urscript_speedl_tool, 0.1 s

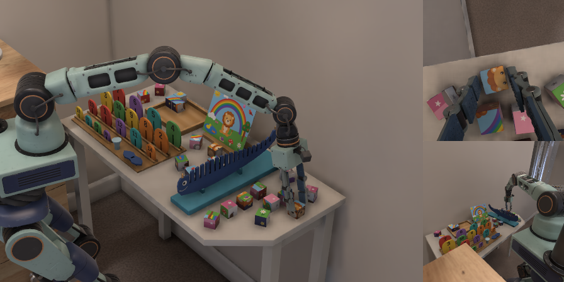R 264 1261 1593, 18 96 -19, -71 0 -70, 44. Base. Camera 1312, 1 55 83, 100 -1 0

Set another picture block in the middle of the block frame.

speedl(in_tool([0.000, 0.000, 0.000, 0.00, 0.00, 0.00]), a=5)
rq_move(209)
set_base([0.000, 0.000, 0.00])
